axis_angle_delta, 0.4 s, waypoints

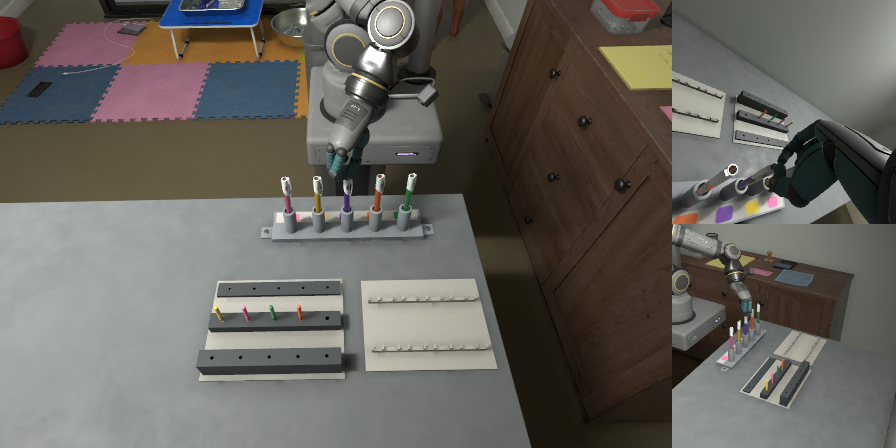R 385 -23 145, 8 -6 -100, 77 -64 10, 0, tips 15 31 91, 16 44 93, 6 38 53. Base. Camera 839 -30 602, -62 -1 -79, 0 100 -2

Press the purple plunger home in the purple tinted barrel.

position: 0.0 -0.1 -0.7; rotation: 1.00 -0.02 -0.08 0.1; gripper: 0.0; thumb: 0.2 1.6 -1.0; index: 0.3 -1.6 -1.2; middle: 0.0 0.0 0.0
base: 0.0 0.0 0.0
